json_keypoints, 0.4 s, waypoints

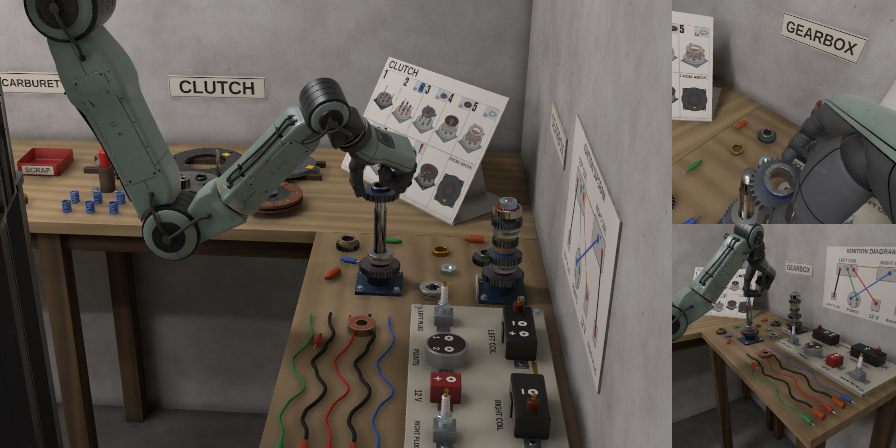R 582 32 1107, -3 42 -91, 100 9 1, 38, tips 19 17 149, 20 95 150, 8 54 75, -14 52 67. Base. Camera 312 -1552 1786, 11 90 -42, 99 -12 -1
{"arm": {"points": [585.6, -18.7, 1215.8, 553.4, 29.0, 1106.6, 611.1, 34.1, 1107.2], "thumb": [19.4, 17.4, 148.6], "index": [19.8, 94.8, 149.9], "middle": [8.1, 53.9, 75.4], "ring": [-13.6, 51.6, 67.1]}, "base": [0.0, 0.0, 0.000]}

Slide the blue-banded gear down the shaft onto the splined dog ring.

{"arm": {"points": [591.6, 22.8, 1214.5, 568.6, 72.1, 1105.5, 610.8, 75.5, 1106.3], "thumb": [23.2, 47.4, 142.6], "index": [23.3, 65.7, 143.9], "middle": [8.2, 53.9, 75.3], "ring": [-13.6, 51.6, 67.0]}, "base": [0.3, 0.0, 0.000]}
